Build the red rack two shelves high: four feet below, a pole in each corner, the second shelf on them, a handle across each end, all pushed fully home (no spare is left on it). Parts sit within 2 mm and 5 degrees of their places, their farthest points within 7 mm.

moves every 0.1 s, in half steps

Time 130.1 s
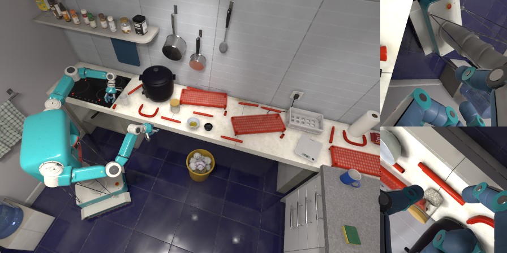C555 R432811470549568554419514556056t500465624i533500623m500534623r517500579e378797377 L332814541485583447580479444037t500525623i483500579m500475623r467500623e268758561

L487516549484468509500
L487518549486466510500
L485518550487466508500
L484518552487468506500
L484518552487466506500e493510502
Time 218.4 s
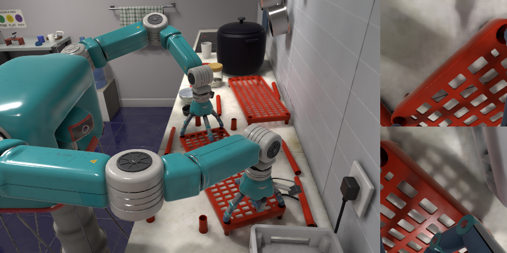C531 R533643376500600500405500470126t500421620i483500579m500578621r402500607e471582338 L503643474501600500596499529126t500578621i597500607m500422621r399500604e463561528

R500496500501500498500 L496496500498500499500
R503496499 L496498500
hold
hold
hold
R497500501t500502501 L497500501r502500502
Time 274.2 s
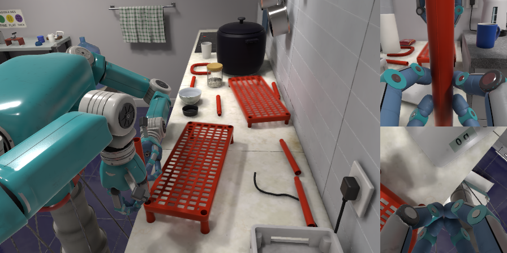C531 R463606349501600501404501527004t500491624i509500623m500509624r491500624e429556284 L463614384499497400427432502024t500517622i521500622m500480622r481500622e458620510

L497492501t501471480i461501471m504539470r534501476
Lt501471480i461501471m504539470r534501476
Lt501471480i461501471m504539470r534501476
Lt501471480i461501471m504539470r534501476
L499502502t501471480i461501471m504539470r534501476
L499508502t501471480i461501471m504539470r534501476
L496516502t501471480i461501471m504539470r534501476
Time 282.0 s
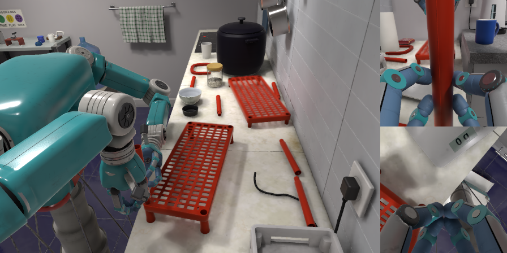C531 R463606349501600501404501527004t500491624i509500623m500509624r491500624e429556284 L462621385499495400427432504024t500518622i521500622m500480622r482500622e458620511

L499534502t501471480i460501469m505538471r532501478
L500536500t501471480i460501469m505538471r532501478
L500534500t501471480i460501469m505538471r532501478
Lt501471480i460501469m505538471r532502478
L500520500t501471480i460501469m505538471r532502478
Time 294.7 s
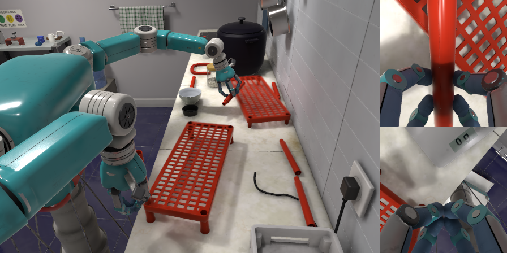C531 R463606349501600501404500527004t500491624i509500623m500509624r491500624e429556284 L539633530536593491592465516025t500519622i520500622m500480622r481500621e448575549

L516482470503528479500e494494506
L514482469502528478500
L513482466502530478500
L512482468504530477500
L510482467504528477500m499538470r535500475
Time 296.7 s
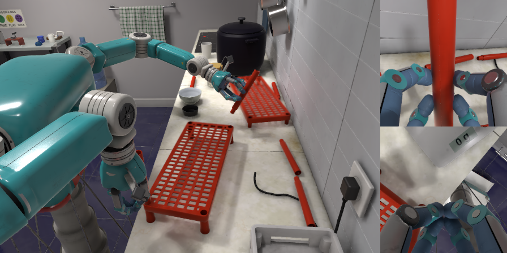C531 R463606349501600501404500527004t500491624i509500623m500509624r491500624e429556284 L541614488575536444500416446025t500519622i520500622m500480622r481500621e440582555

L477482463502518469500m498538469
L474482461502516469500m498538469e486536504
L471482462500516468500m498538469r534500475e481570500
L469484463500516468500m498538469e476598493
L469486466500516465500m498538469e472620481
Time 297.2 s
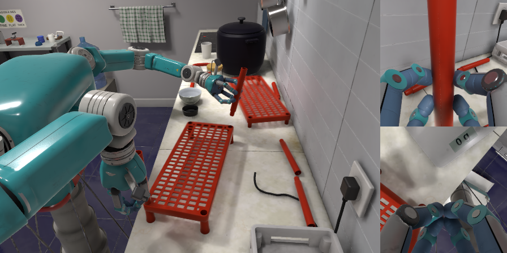C531 R463606349501600501404500527004t500491624i509500623m500509624r491500624e429556284 L533610477572512432464423448025t500519622i520500622m500480622r481500621e436597555

L470492468500514465500m498538469e469630466
L476502479500510472500m498538469
L481514489500504484500m498538469
L488518493501502491500m498538469r534500476
L494516494m498538469
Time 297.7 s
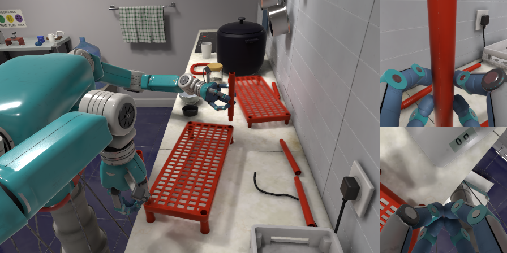C531 R463606349501600501404501527004t500491624i509500623m500509624r491500624e429556284 L528613473569499428448430451025t500519622i520500622m500480622r481500621e429621548

L499510497m498538469
Lm498538469
Lm498538469
Lm498538469
Lm498538469
L497500501m498538469
L496504502498500499500m498538469
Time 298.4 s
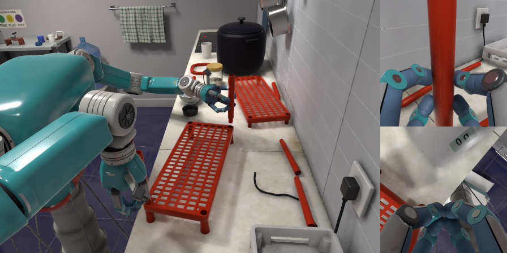C531 R463606349501600501404500527004t500491624i509500623m500509624r491500624e429556284 L528614473569500428448431451025t500519622i520500622m500480622r481500621e428623546

L495510504m498538469
L495516504497500498500m498538469
L496516502m498538469
L496510502m498538469
L499504502t499473482m498538469
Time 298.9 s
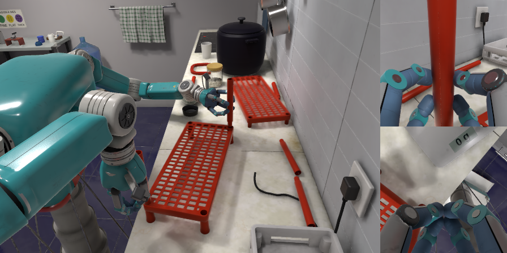C531 R463606349501600501404500527004t500491624i509500623m500509624r491500624e429556284 L528619474569498428447430452025t500519622i520500622m500480622r481500621e425629543

Lt499473482m497538469
L498496499t499473482m497538469
Lt499473482m497538469
Lt499473482m497538469
Lt499473482m497538468
L499498502501500498500t499473482m497538468
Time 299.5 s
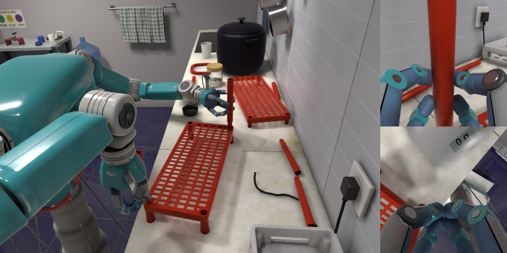C531 R463606349501600501404500527004t500491624i509500623m500509624r491500624e429556284 L528619474569498428447430452025t500519622i520500622m500480622r481500621e425629543

L501498503t499473482m497538468
L502500501t499473482m497538469
Lt499473482m497538469
Lt499473482m497538469
Lt499473482m497538469
Lt499473482m497538469
L500498500t499473482m497538469
L500500500501500498500t499473482m497538469
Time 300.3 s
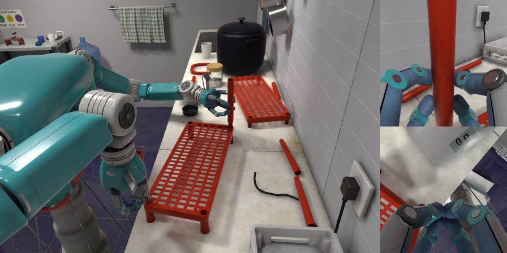C531 R463606349501600501404501527004t500491624i509500623m500509624r491500624e429556284 L528619475569497428447431452025t500519622i520500622m500480622r481500621e426630542

Lt499473482m497538469
L499502502t499473482m497538469
L499504502t499473482m497538469
L498506499t499473482m497538469r534500477
L498508499t499473482m497538469
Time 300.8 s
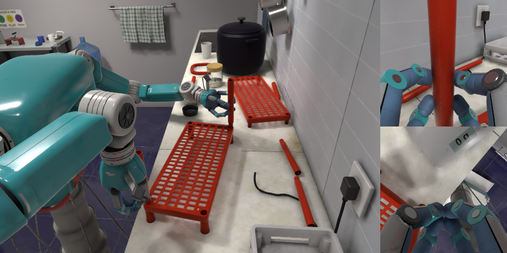C531 R463606349501600501404501527004t500491624i509500623m500509624r491500624e429556284 L528620475569497428446431451025t500519622i520500622m500480622r481500621e425631541

L499510502t499473482m497538469
L499512502t499473482m497538469
Lt499473482m497538469
Lt499473482m497538468
Lt499473482m497538469
Lt499473482m497538469
L498508499t499473482m497538469
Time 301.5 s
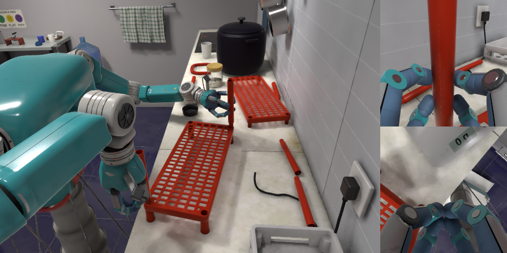C531 R463606349501600501404501527004t500491624i509500623m500509624r491500624e429556284 L528620475569496428446432451025t500519622i520500622m500480622r481500622e425632540

L498500499t499473482m497538469
L497492501t499473482m497538469
L496490502t499473482m497538469
L496490502t499473482m497538468r534500476
Lt499473482m497538468
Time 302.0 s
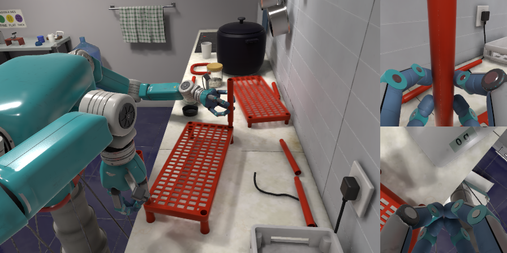C531 R463606349501600501404500527004t500491624i509500623m500509624r491500624e429556284 L528619475569497428446431451025t500519622i520500622m500480622r481500622e425630542

Lt499473482m497538468
L500500500t499473482m497538468
L500502500t499473482m497538468
L497504501t499473482m497538468
L497504501t499473482m497538468
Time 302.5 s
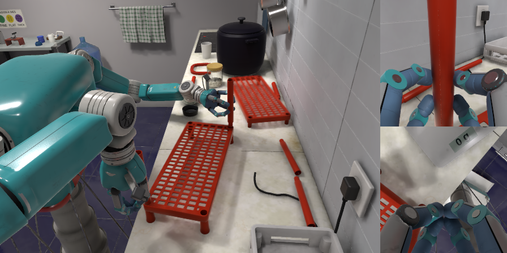C531 R463606349501600501404501527004t500491624i509500623m500509624r491500624e429556284 L528620475569497428446431451025t500519622i520500622m500480622r481500622e425631542

L498504499t499473482m497538468
L500508500t499473482m497538468
L499510502t499473482m497538468
L497512501t499473482m497538468r533500478
Lt499473482m497538468
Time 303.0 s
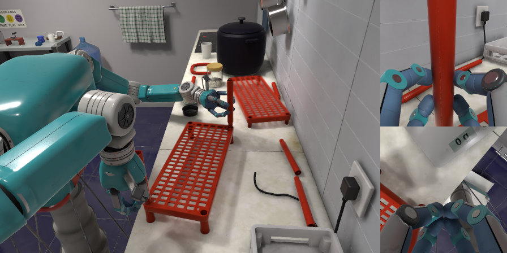C531 R463606349501600501404501527004t500491624i509500623m500509624r491500624e429556284 L528620475569496428446432451025t500519622i520500622m500480622r481500622e425632541

Lt499473482m497538468
Lt499473482m496538468
Lt499473482m496538468
L500508500t499473482m496538468
L500500500t499473482m496538468
L500492500i463501472m496538468
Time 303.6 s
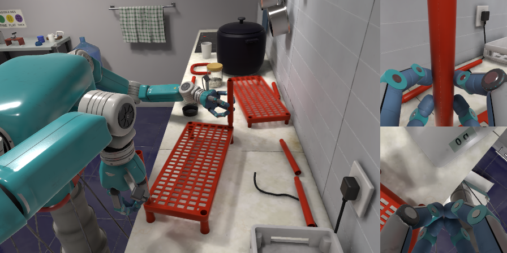C531 R463606349501600501404501527004t500491624i509500623m500509624r491500624e429556284 L528620475569497428446431451025t500519622i520500622m500480622r481500622e425631541

L502490497m496538468r534501476
L503490495t499473482m496538468r535501476
L502494497t499473482m496538468
L500498500t499473482m496538468r534501477
L498500499t499473482m496538468r534501477
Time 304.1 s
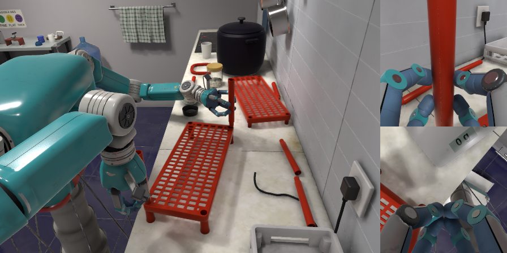C531 R463606349501600501404501527004t500491624i509500623m500509624r491500624e429556284 L529619474569497428446431451025t500519622i520500622m500480622r481500622e426630542

L498502499t499473481m496538468
L498504499t499473482m496538468r534501476
L499504502t499473482m496538468r534501476
L499504502t499473482m496538468r534501476
L497506501t499473482m496538468r533501478
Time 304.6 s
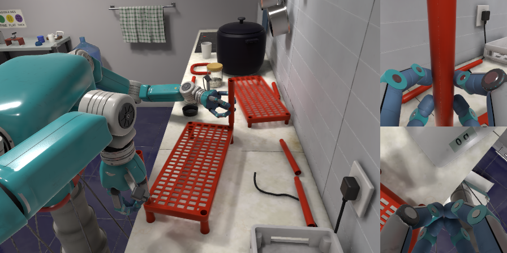C531 R463606349501600501404501527004t500491624i509500623m500509624r491500624e429556284 L529620474569497428446431451025t500519622i520500622m500480622r481500622e426631541

L500510500t499473482m496538468r533501478
L500510500t499473482i464501473m496538468r534501477
Lt499473482i464501473m496538468r533501478
Lt499473482i464501473m496538468r533501478
Lt499473482i464501473m496538468r533501478
Lt499473482i464501473m496538468r533501478
L499506502t499473482i464501473m496538468r533501478
L499494502t499473482i464501473m496538468r533501478
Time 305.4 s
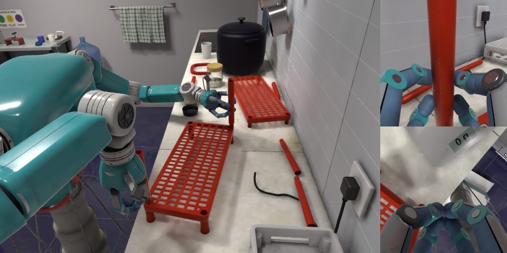C531 R463606349501600501404501527004t500491624i509500623m500509624r491500624e429556284 L529620474569497428446431451025t500519622i520500622m500480622r481500622e426632540

L500478500t499473482i464501473m496538468r533501478
L500464500t499473482i464501473m496538468r535501476
L498466499t499473482i464501473m496538468r535501476
L498480499t499473482i464501473m496538468r534501476
Lt499473482i464501473m496538468r534501477
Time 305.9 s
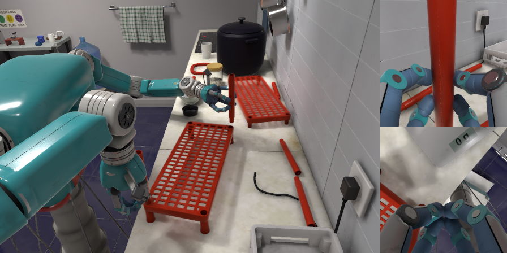C531 R463606349501600501404501527004t500491624i509500623m500509624r491500624e429556284 L529614474569497428446431451025t500519622i520500622m500480622r481500622e428626544

Lt499473482i464501473m496538468r534501477
L497496501t499473482i464501473m496538468r534501477
L497498501t499473482i464501473m496538468r534501477
L497502501t499473482i464501473m496538468r534501477
L495508501499500502500t499473482i464501473m496538468r534501477
L495514501t499473482i464501473m496538468r534501477
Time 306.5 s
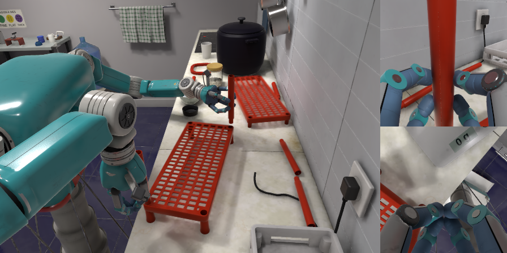C531 R463606349501600501404500527004t500491624i509500623m500509624r491500624e429556284 L528616474569498428447431451025t500519622i520500622m500480622r481500622e427627544

L493516500t499473482i464501473m496538468r534501477
L495512501t499473482i464501473m496538468r534501477
L497508501t499473482i464501473m496538468r534501477
Lt499473482i464501473m496538468r534501477
Lt499473482i464501473m496538468r534501477
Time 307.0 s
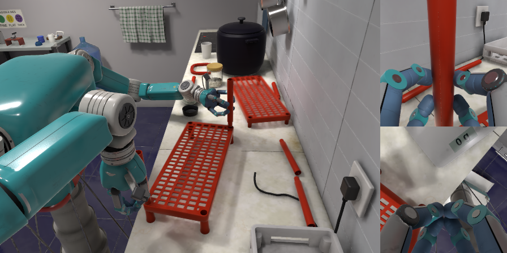C531 R463606349501600501404500527004t500491624i509500623m500509624r491500624e429556284 L528619475569498428447431451025t500519622i520500622m500480622r481500622e425630542

Lt499473482i464501473m496538468r534501477
Lt499473482i464501473m496538468r534501477
Lt499473482i464501473m495538468r534501477
Lt499473482i464501473m495538468r534501477
L500498500t499473482i464501473m495538468r534501477
Lt499473482i464501473m495538468r534501477
Lt499473482i464501474m495538468r534501477
L500496500t499473482i464501474m495538468r534501477
Lt499473482i464501474m495538468r534501477
Lt499473482i465501474m495538468r534501477
L500500500t499473482i465501474m495538468r534501477
L500502500t499473482i465501474m495538468r534501477
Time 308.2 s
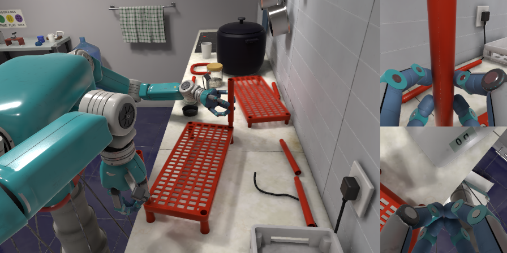C531 R463606349501600501404501527004t500491624i509500623m500509624r491500624e429556284 L529619475569498428447431452025t500519622i520500622m500480622r481500622e426630542

L500504500t499473482i465501474m495538468r534501477
L498504499t499473482i465501474m495538468r534501477
L498504499t499473482i465501474m495538468r534501477
L498504499t499473482i465501474m495538468r534501477
L499506502t499473482i465501474m495538468r533501478
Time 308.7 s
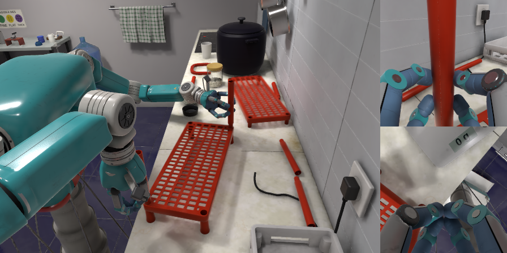C531 R463606349501600501404501527004t500491624i509500623m500509624r491500624e429556284 L528621474569497428447431452025t500519622i520500622m500480622r481500622e425631541

L499506502t499473482i465501474m495538468r533501478
Lt499473482i465501474m495538468r533501479
L500506500502500501500t499473482i465501474m495538468r533501479
Lt499473482i465501474m495538468r533501479
Lt499473482i465501474m495538468r533501479
L499508502t499473482i465501474m495538468r533501479
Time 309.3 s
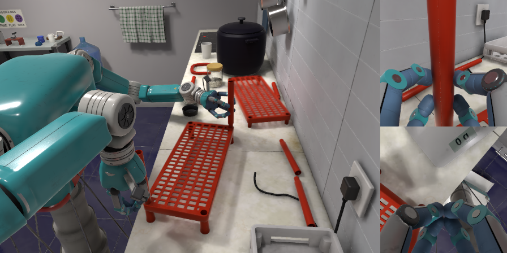C531 R463606349501600501404501527004t500491624i509500623m500509624r491500624e429556284 L528621474569497428447431452025t500519622i520500622m500481622r481500622e425632541

L500514500t499473482i465501474m495538468r533501479
L500520500t499473482i465501474m495538468r533501478
L500528500t499473481i465501474m495538468r533501478
L500534500t499473481i465501474m495538468r533501478
L500530500502500501500t499473481i465501474m495538468r533501478
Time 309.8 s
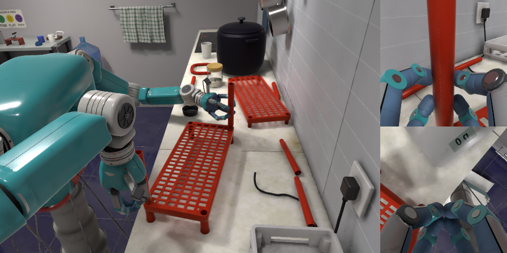C531 R463606349501600501404501527004t500491624i509500623m500509624r491500624e429556284 L529623474569497428446431452025t500519622i520500622m500481622r481500622e425634539

L498528499t499473481i465501474m495538468r533501478
L500522500t499473481i465501474m495538468r533501478
L500516500t499473481i465501474m495538468r533501478
Lt499473481i465501474m495538468r533501478
L500512500t499473481i465501474m495538468r533501478
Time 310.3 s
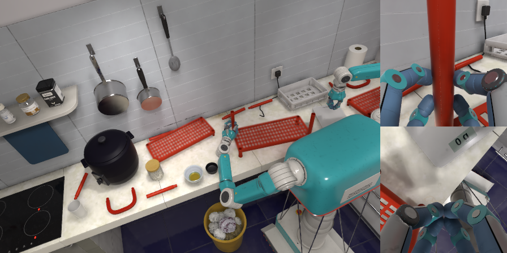C545 R655776531499600500514501401004t500491624i509500623m500509624r491500624e728726525 L514795540538497592566431470025t500519622i520500622m500481621r481500622e499805419

L500500500t499473481i465501474m495538468r533501478
L500492500t499473481i465501474m495538468r533501478
L500490500t499473482i465501474m495538468r533501478
Lt499473482i465501474m495538468r534501477
Lt499473482i465501474m495538468r534501476
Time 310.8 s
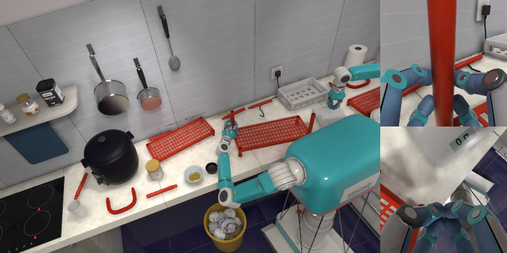C545 R655776531499600500514501401004t500491624i509500623m500509624r491500624e728726525 L514794540538498592566431471025t500519622i520500622m500480622r481500622e497804419

Lt499473482i465501474m495538468r534501476
Lt499481490i475501486m498528482r524501487
Lt500495498i493500498m499508497r506500498
L500498497t500501500i501500500m500499500r499500500
Lt500502500i502500500m500498500r498500500
Lt500503499i502500499m500498499r497500499
Lt500505500i504500500m500496500r495500500
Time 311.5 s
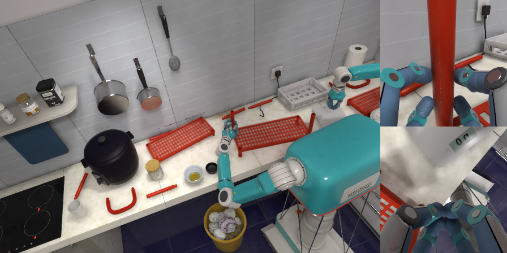C545 R655776531499600500514501401004t500491624i509500623m500509624r491500624e728726525 L514795540538498592566431471032t500522622i523500622m500477622r477500622e497804418

Lt500513500i513500500m500487500r486500500
Lt500514501i515500501m500486501r485500501
Lt500509501i510500501m500491501r491500501
Lt500503500i503500500m500497500r497500500
Li499500500
Lt500499500m500501500r501500500
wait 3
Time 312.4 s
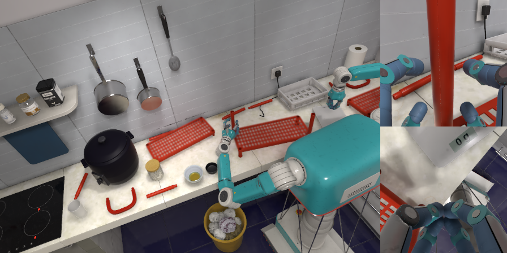C545 R655776531499600500514500401004t500491624i509500623m500509624r491500624e728726525 L514795540538498592566431471056t500535623i535500623m500466623r465500623e497804418

L497494490t500506500i506500500m500494500r494500500
L491492477t500515500i514500500m500485500r485500500
L484488460497500500500t500522500i522500500m500477500r478500500
L476486449496500501500t500525500i527500500m500473500r473500500
L469486443491500501500t500525500i527500500m500474500r474500500
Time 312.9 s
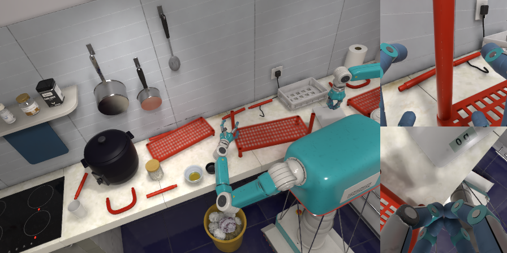C545 R655776531499600500514500401004t500491624i509500623m500509624r491500624e728726525 L510793531538501592567430473106t500560624i559500624m500441624r441500624e494802411

L466486443482500503500t500518499r482500499
L463488448475498503500i509500499m500491499
L459490453468498503500
L457490454465498503500t500500501
L457490457464498504500t500499500
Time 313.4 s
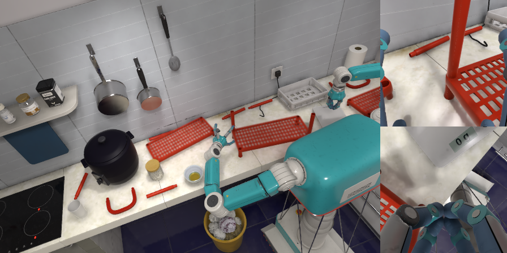C545 R655776531499600500514500401004t500491624i509500623m500509624r491500624e728726525 L498791517536527589569428494126t500574623i573500623m500428623r428500623e482779398

L458492459464498504500t500499500
L458490459465496506500
L457490457463496507500
L460490457463496507500
L458490459465494506500
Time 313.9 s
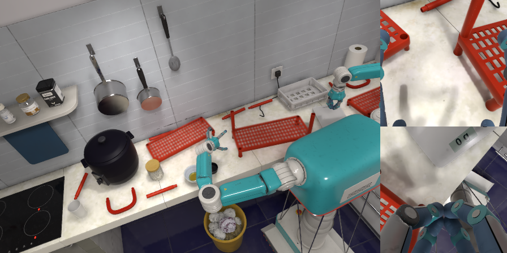C545 R655776531499600500514501401004t500491624i509500623m500509624r491500624e728726525 L488790507532555577572433518126t500573623i573500623m500428623r428500623e477756393

L458490459465494506500
L458490459466494507500
L458490459464494508500
L460492457464492508500
L461492459464492508500
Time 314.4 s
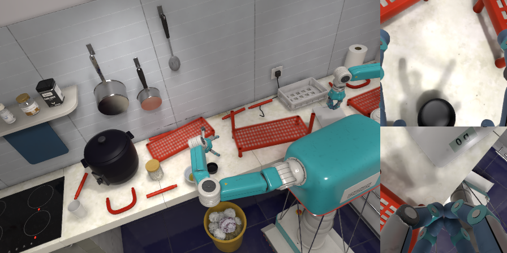C545 R655776531499600500514501401004t500491624i509500623m500509624r491500624e728726525 L475788494521582554574451545126t500573623i573500623m500428623r428500623e477744393

L459490460464492508500
L459490460465492510500
L459492460465492510500
L459492460465492510500
L459492460467490512500
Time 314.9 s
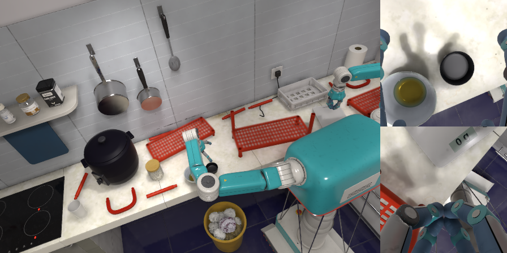C545 R655776531499600500514501401004t500491624i509500623m500509624r491500624e728726525 L465787484511595528573473562126t500573623i573500623m500428623r428500623e476741398

L462494461467490512500
L464494464469492512500
L468492469473494510500
L477494475480494507500
L486496483487496507500
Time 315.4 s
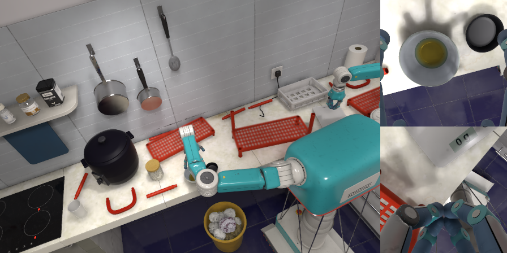C545 R655776531499600500514501401004t500491624i509500623m500509624r491500624e728726525 L455786474501600503569498572126t500573623i573500623m500428623r428500623e475741404

L493496490
hold
hold
hold
B504500502
B516500508
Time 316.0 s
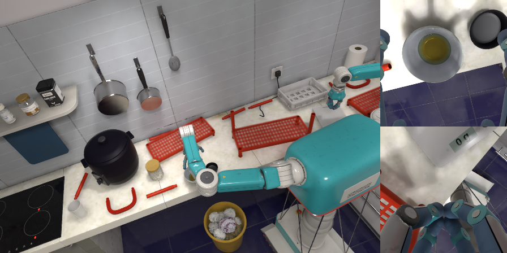C545 R655776531499600500514501401004t500491624i509500623m500509624r491500624e728726526 L454786473499600500569501573126t500573623i573500623m500428623r428500623e475741405

B528500515
B531500518
L499502506499500498500 B524500516
R504494492500500500500 L503494493 B511501506
R506492488 L505492489 B504501487
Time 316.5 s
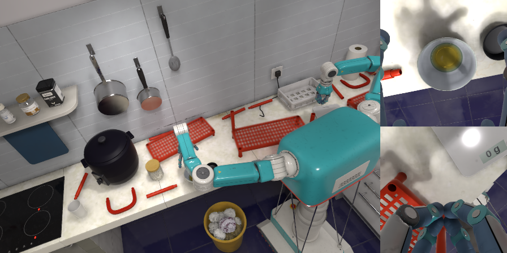C545 R645776545499600500519500402004t500491624i509500623m500509624r491500624e718726542 L447786478500600499565501576126t500573623i573500623m500428623r428500623e472741409

B505501470
R501500504 B508501453
L501500509 B510501440
B511500432
R500498497 L500498500 B511497433
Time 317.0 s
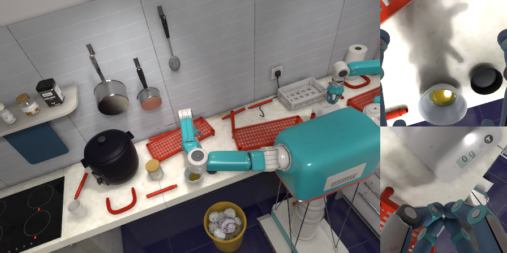C545 R660775541499600500502500400004t500491624i509500623m500509624r491500624e732726527 L453786509500600500577500563126t500573623i573500623m500428623r428500623e466742438

B511495437
B510494445
B509492459
B507490476
L499496498 B503489492
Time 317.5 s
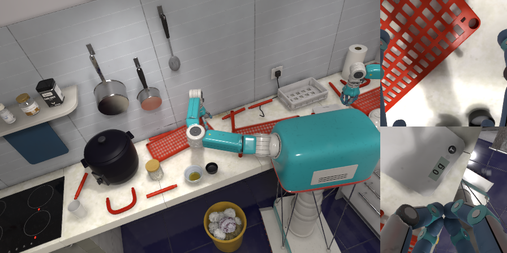C545 R675776536499600500482500402004t500491624i509500623m500509624r491500624e743726507 L467786545499600500588501547126t500573623i573500623m500428623r428500623e465742473

R498496497 L497496492
hold
hold
hold
hold
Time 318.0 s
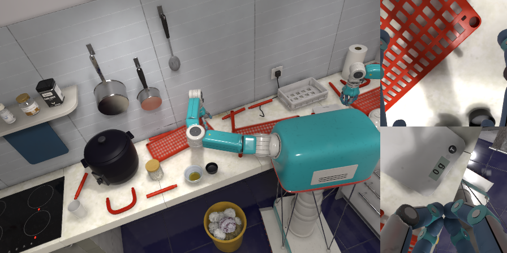C545 R675776535499600500482500402004t500491624i509500623m500509624r491500624e743726507 L466786544500600500588500547126t500573623i573500623m500428623r428500623e464741471

hold
hold
R500498500
hold
B500500500
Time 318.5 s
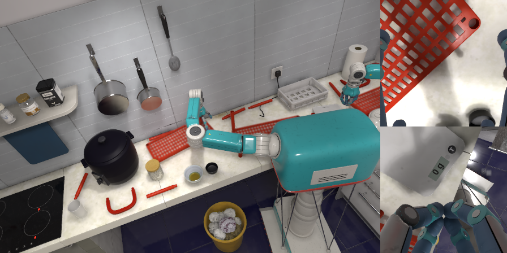C545 R675776535499600500482500402004t500491624i509500623m500509624r491500624e743726506 L466786544500600500588500547126t500573623i573500623m500428623r428500623e464741472

Le500492497
Le502480499
Le503470498
L499498498e503472493
Le503474498
